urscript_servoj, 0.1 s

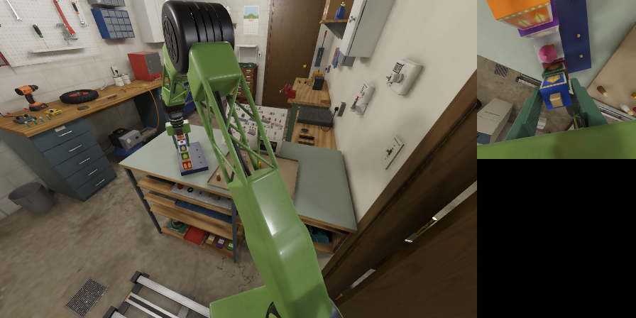R joints -19 36 92 0 51 13, 848 274 177, 0 0 -100, 11 -99 0, 50. Torso joints 637. Base. Head -14 38. Camera 24 173 691, 77 -20 -61, -25 -97 0
servoj([-0.3348, 0.6300, 1.6104, -0.0003, 0.8988, 0.2260])
rq_move(132)
set_torso([0.637])
set_base([0.000, 0.000, 0.0000])
set_head([-0.2504, 0.6605])

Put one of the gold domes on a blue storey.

servoj([-0.3348, 0.6206, 1.6015, -0.0003, 0.9166, 0.2259])
set_base([0.000, 0.000, -0.0001])
set_head([-0.2519, 0.6601])
